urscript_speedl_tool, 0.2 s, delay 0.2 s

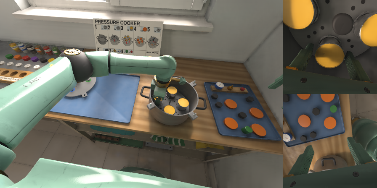R 443 287 202, -1 100 0, -13 0 -99, 71. L 88 478 320, 1 100 1, -26 1 -97, 66. Base. Head 8 54. Camera 1316, 0 81 59, 100 0 0

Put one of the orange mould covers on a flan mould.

speedl(in_tool([-0.015, 0.016, 0.163, 0.00, 0.00, 0.00]), a=5) # right
rq_move(90) # right
speedl(in_tool([0.000, 0.004, -0.188, 0.00, 0.00, 0.00]), a=5) # left
rq_move(101) # left
set_base([0.000, 0.000, 0.00])
set_head([0.00, 0.00])
